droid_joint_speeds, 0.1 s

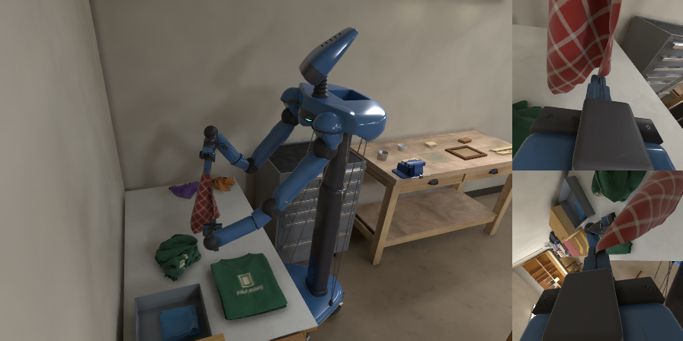R joints -3 33 109 48 -113 57, 581 -39 393, 20 69 -69, -29 -63 -72, 6. L joints 4 35 37 73 -99 -112, 567 40 141, -18 -96 -22, -98 18 0, 2. Torso joints 759. Base. Camera 733 1431 1206, -24 -85 -48, -97 25 3

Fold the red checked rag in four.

[0.00, 0.00, 0.00, 0.00, 0.00, 0.00, 0.94, 0.00, 0.00, 0.01, 0.00, 0.00, 0.00, 0.96, 0.000, 0.000, 0.000, 0.00]
